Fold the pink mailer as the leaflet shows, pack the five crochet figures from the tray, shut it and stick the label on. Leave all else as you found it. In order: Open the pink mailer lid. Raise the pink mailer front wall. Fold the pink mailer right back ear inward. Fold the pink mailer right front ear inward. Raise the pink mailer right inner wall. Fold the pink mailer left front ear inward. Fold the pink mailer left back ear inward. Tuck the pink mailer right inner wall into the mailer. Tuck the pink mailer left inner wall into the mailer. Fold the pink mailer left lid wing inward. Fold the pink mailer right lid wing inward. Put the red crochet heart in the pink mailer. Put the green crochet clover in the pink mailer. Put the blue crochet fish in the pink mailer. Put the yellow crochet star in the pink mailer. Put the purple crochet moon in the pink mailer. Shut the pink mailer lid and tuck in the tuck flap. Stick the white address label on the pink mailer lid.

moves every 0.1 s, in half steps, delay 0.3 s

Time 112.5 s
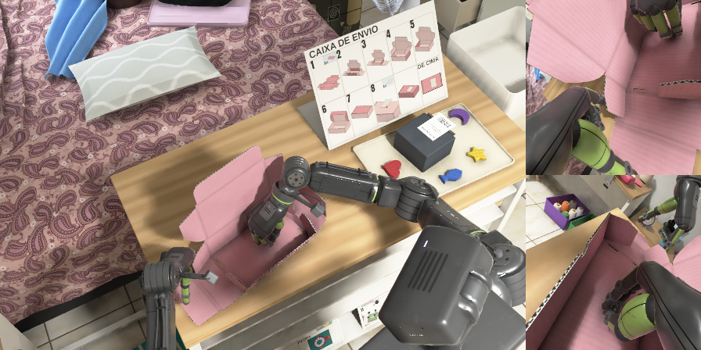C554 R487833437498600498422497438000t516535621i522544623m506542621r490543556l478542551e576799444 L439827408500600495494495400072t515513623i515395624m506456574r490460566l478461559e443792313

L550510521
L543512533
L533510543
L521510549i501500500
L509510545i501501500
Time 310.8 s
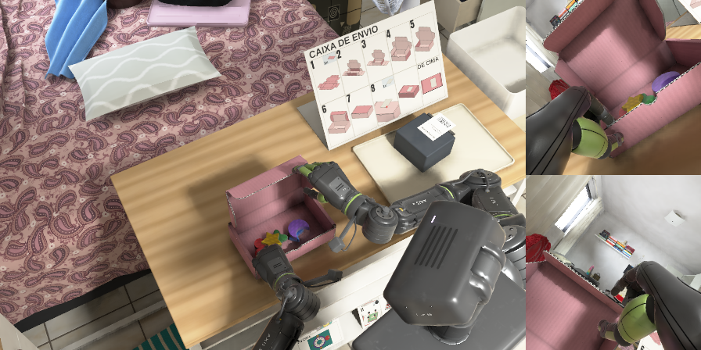C554 R509781448447565554455424547026t515519624i515575626m506543574r490540566l479539559e610790444 L489824416481591536541540418000t515462624i517449625m507455563r490457556l478458551e467808316

R486472502474504475500
R485474503473502476500
R482476507473502476500
R480480513474502475500
R475486519474502475500
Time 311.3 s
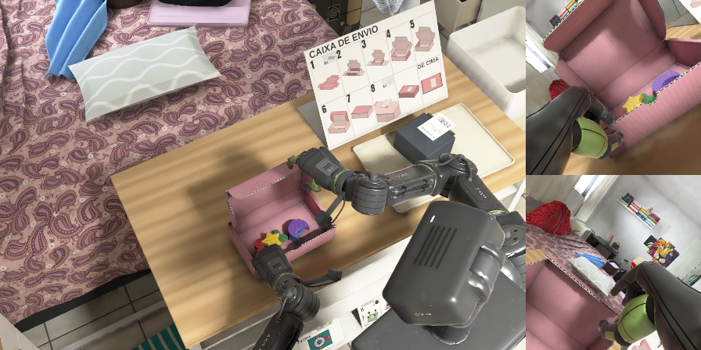C554 R507775447464585539443447563026t515519624i515575626m506543574r490540566l479539559e594781449 L489824416481591536541540418000t515462624i517449625m507455563r490457556l478458551e467808316

R468494528473502476500e456464501
R465502536473502476500
R461506541474500478500
R461506541473500479500 Lt502484493i503515494
R460508542474500478500
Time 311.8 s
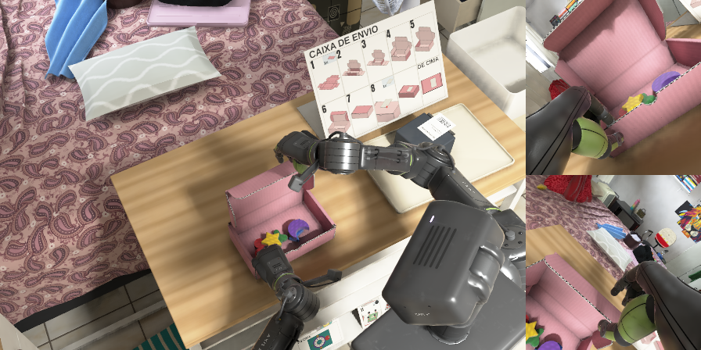C554 R502771450486598516436479574026t515519624i515575626m506543574r490540566l479539559e580772450 L489824416481591536541540418000t515462624i517449625m507455563r490457556l478458551e467808316

R468508536479500481500
R484504518489500491500
hold
hold
hold
